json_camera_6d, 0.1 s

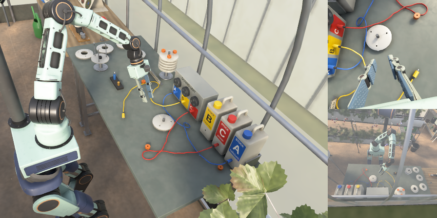R -84 -66 1364, 24 86 46, -61 50 -62, 36. Base. Camera 1015, 11 -72 -68
{"arm": {"position": [-0.084, -0.066, 1.364], "rotation": [0.757, 0.135, -0.639, -0.609, 0.499, -0.616], "gripper": 0.036}, "base": [0.000, 0.000, 0.000]}

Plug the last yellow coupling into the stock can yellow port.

{"arm": {"position": [-0.125, -0.060, 1.355], "rotation": [0.600, 0.238, -0.763, -0.785, 0.359, -0.505], "gripper": 0.036}, "base": [0.000, 0.000, 0.000]}
